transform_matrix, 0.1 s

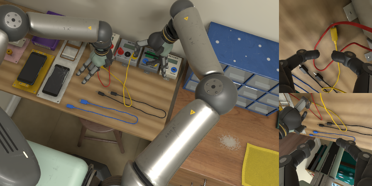R 590 -163 215, -25 43 -87, -6 -90 -43, 40, tips 0 -30 145, 23 103 129, 0 28 147, -23 102 130. L 577 8 37, -5 3 -100, 79 -61 -6, 19, tips 0 19 129, 23 -102 130, 0 -18 130, -23 -102 130. Base. Camera 76 -232 1126, 38 4 -92, 31 -95 9
right matrix: 0.967 -0.057 -0.250 0.590 0.057 -0.903 0.425 -0.163 -0.250 -0.425 -0.870 0.215; gripper: 0.040; thumb: 0.000 -0.030 0.145; index: 0.023 0.103 0.129; middle: 0.000 0.028 0.147; ring: -0.023 0.102 0.130
left matrix: 0.608 0.792 -0.051 0.577 0.794 -0.607 0.032 0.008 -0.006 -0.060 -0.998 0.037; gripper: 0.019; thumb: 0.000 0.019 0.129; index: 0.023 -0.102 0.130; middle: 0.000 -0.018 0.130; ring: -0.023 -0.102 0.130
base: 0.000 0.000 0.000

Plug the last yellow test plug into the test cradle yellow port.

right matrix: 0.967 -0.057 -0.250 0.590 0.057 -0.903 0.425 -0.163 -0.250 -0.425 -0.870 0.214; middle: 0.000 0.029 0.147
left matrix: 0.628 0.776 -0.047 0.580 0.778 -0.628 0.023 0.008 -0.012 -0.051 -0.999 0.035; thumb: 0.000 0.019 0.128; index: 0.023 -0.103 0.129; ring: -0.023 -0.103 0.129
